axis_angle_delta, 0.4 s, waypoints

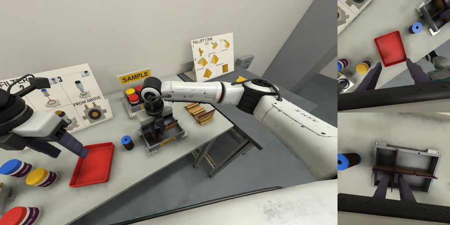R 432 -14 46, -1 0 -100, 32 -95 0, 28. L 335 260 178, 0 0 -100, -19 -98 0, 78. Base. Camera 147 -14 516, 65 -12 -75, -18 -98 0

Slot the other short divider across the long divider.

right position: 0.0 0.0 0.8; rotation: 0.68 -0.65 0.35 0.1
left position: 0.0 0.4 0.0
